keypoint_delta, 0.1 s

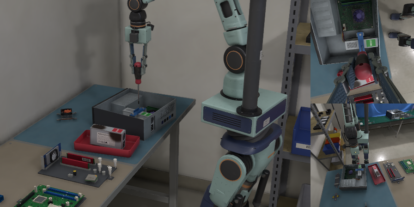R -70 654 1957, 0 100 0, 92 0 -38, 29. Base. Camera 945, 0 38 92, 100 0 0

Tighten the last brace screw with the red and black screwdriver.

R490499478506500481494500519
